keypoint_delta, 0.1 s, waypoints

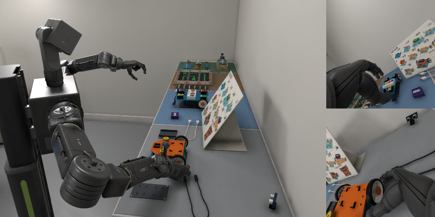R 46 601 894, -3 33 95, 88 46 -13, 76, tips 13 -5 104, 20 84 105, 5 84 105, -8 34 55, -17 33 50. L -129 383 1407, 53 83 16, -79 56 -24, 44, tips 13 -11 104, 20 -67 105, 5 -68 105, -8 -34 55, -18 -33 50. Base. Camera 645, -1 38 92, 100 1 0

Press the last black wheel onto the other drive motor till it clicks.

R500499501505504500494498502t500505500i500496500m500497500r500500500l499500499 L499499499504498501497503499t500500500i500500500m500500500r500500499l500500500 B500500500
